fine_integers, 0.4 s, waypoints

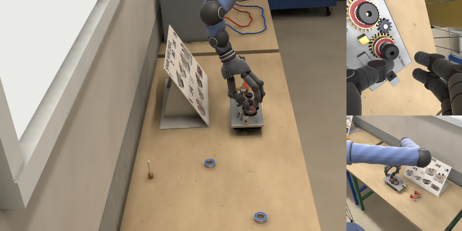R 568 -267 122, -40 29 -87, -71 51 49, 31, tips 0 -28 177, 15 26 178, -15 25 178. Base. Camera 829 1416 1124, 2 -85 -52, -100 3 -8
56800,-26693,12191,12968,-25246,-6707,3084,0,-2794,17685,1517,2555,17823,-1517,2524,17803,0,0,0

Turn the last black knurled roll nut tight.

56619,-29056,12134,12929,-25264,-6642,3347,0,-3018,17700,1517,2544,17828,-1517,2531,17877,-4,-6,0
